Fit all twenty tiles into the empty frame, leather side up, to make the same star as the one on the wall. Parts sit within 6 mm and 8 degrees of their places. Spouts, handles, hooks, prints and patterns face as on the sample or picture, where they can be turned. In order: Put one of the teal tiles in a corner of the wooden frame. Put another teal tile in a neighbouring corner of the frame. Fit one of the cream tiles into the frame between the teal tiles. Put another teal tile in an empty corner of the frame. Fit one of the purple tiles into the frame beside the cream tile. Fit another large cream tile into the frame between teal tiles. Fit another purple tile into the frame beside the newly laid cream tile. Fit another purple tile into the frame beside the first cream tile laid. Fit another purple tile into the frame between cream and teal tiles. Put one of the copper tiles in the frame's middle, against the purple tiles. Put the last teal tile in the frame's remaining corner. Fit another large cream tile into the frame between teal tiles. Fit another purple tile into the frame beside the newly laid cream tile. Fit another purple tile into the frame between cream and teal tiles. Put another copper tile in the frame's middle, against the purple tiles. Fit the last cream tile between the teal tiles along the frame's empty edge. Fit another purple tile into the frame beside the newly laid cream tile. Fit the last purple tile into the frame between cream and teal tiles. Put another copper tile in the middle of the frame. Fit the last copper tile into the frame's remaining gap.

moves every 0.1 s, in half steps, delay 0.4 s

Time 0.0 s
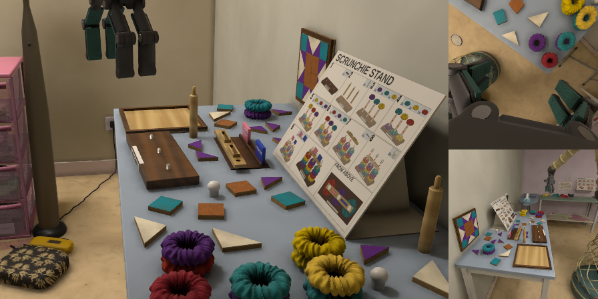C521 R465540423500600499552499414112e381422485

hold
B503500505
B511500517
B520501532
R506502509 B529501547
B536502557
R499500504 B541502565
B543503567
B542503566
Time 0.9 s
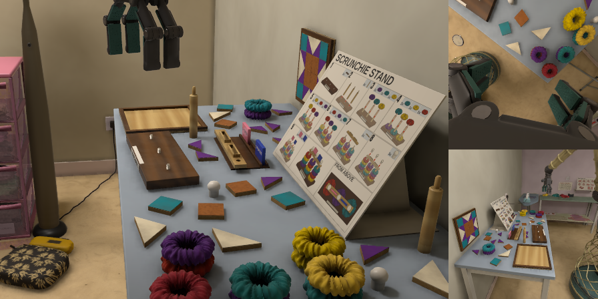C521 R476540444501600500559499420112e386422498

R498498503 B538502559
B532502549
B524501538
R499498494 B514501522
hold
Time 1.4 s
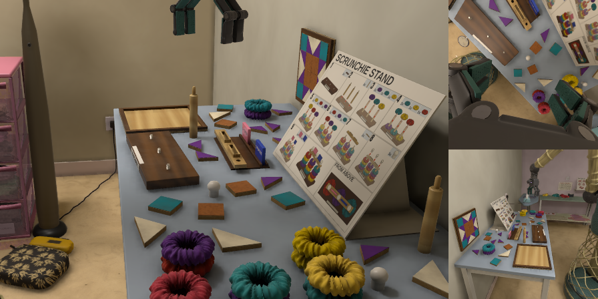C521 R496540506500600499577499437112e395422536

R498498489
R497498493
hold
hold
hold
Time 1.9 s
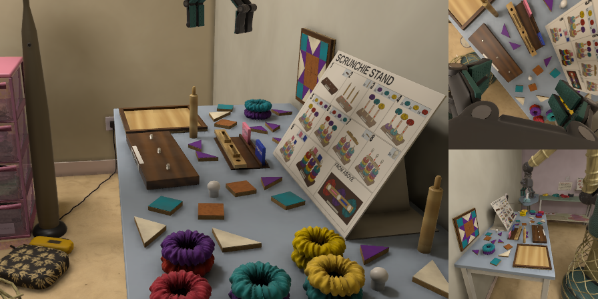C521 R499540525501600499582499443112e396422547

hold
R496510492500500500460 B500500500
R490524483500502500460
R484544467500510500460
R476560450500522500467e529508501
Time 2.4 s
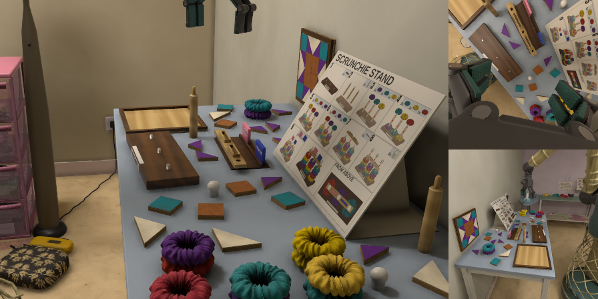C521 R498540524501600499582499443112e396422547

R470576438500542500500e539518510
R467586431500558500500e550524515
R466590430500564500500e562528512
R467588428500566500500e570528505
R467588428500566500500e578530496
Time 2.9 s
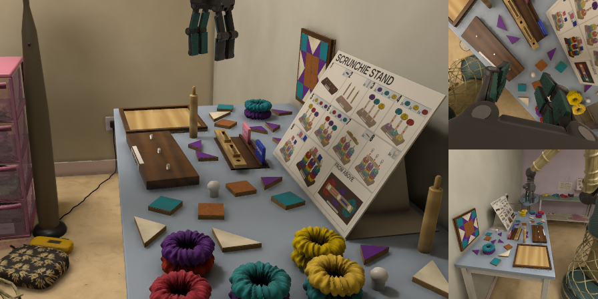C521 R494551515500600500574499433061e400422546

R467588428498564499500
R466590430497564501500
R466588430499564502500e599534459
R468586434500560500500e599532445
R469580440500552500500e594530434
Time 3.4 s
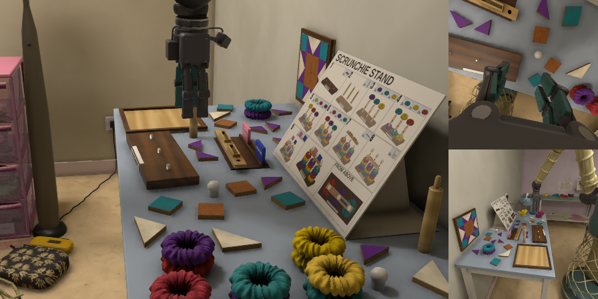C521 R484579493501600500515500401061e424431545

R476568454498538499500e578526433
R484556470498522499500e560520437
R492538487500510500500
R498524496
hold
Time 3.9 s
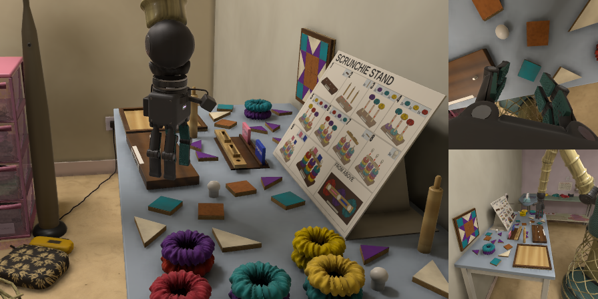C521 R476602476500600500464500407061e450439529

R499502502
hold
hold
R499506502
R499514502
